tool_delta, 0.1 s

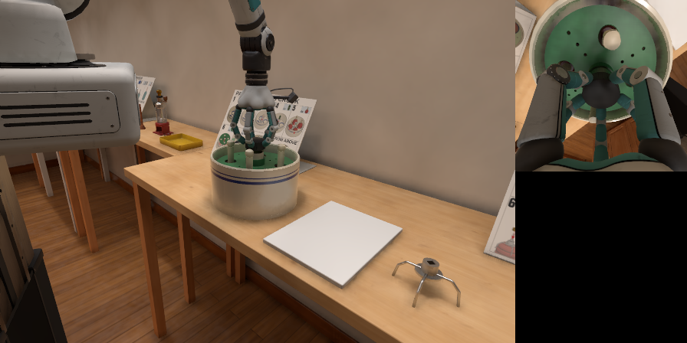R -2 221 816, 0 100 0, -83 0 -56, 51, tips 0 -33 146, 32 -10 146, 20 27 146, -20 27 146, -32 -10 146. Base. Camera 1269, 1 36 93, 100 -2 0

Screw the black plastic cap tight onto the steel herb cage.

R499499512500500500486t500512495i482506492m490486493r513487493l516504494 B500500500
